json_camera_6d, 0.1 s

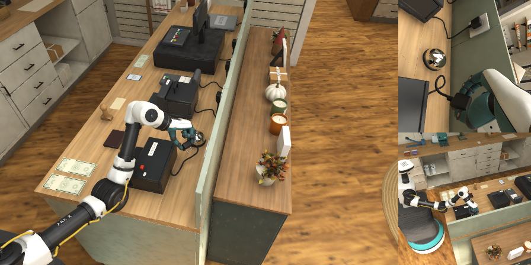R -52 42 1012, 27 83 49, 72 -52 47, 29, tips 15 24 124, 23 69 125, 6 67 125, -10 42 56, -22 42 51. Camera 902, 1 -69 -72
{"arm": {"position": [-0.052, 0.042, 1.012], "rotation": [-0.643, -0.225, 0.732, 0.715, -0.518, 0.469], "gripper": 0.029, "thumb": [0.015, 0.024, 0.124], "index": [0.023, 0.069, 0.125], "middle": [0.006, 0.067, 0.125], "ring": [-0.010, 0.042, 0.056], "little": [-0.022, 0.042, 0.051]}}

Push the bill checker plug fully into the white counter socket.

{"arm": {"position": [-0.045, 0.051, 0.998], "rotation": [-0.704, -0.084, 0.705, 0.602, -0.598, 0.530], "gripper": 0.015, "thumb": [0.020, 0.068, 0.103], "index": [0.020, 0.045, 0.116], "middle": [0.005, 0.045, 0.114], "ring": [-0.011, 0.042, 0.056], "little": [-0.022, 0.042, 0.051]}}
